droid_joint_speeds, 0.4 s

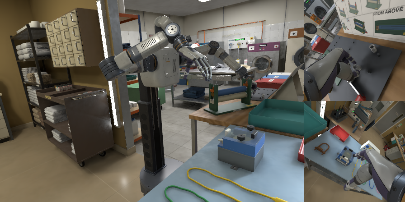R joints 88 72 -62 114 -104 86 -140, 518 -340 325, 0 0 -100, 100 0 0, 96, tips 15 -12 123, 21 106 124, 4 106 125, -13 107 122, -28 104 102. L joints -56 112 14 86 58 -41 99, 501 630 38, -1 0 -100, -53 -85 0, 11, tips 16 -29 124, 15 -66 125, 7 -44 74, -10 -40 66, -21 -39 59. Torso joints 733. Base. Camera 914 -1058 444, -66 70 -26, 74 67 -8

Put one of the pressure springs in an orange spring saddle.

[0.00, 0.00, 0.00, 0.00, 0.00, 0.00, 0.00, 0.00, 0.000, 0.000, 0.000, 0.000, 0.000, 0.000, 0.000, 0.000, 0.000, 0.000, 0.000, 0.000, 0.000, 0.000, 0.000, 0.00, 0.00, 0.00, 0.00, 0.00, 0.00, 0.00, 0.97, -0.002, -0.009, 0.000, 0.000, 0.009, 0.000, 0.000, 0.000, 0.000, 0.000, 0.000, 0.000, 0.000, 0.000, 0.000, 0.000, 0.000, 0.000, 0.000]
